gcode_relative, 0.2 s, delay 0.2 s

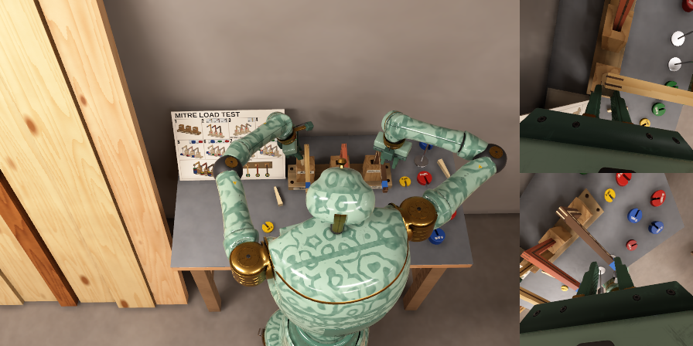R 331 -303 311, -7 -1 -100, -68 -73 5, 29. L 515 -48 195, -9 -33 -94, -97 26 0, 18. Base. Camera -491 286 1961, 48 -9 -87, -26 -97 -5

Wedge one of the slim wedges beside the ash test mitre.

T2 G91 G1 X0.0 Y0.0 Z0.0 A0.0 B0.0 C0.0 S0.0
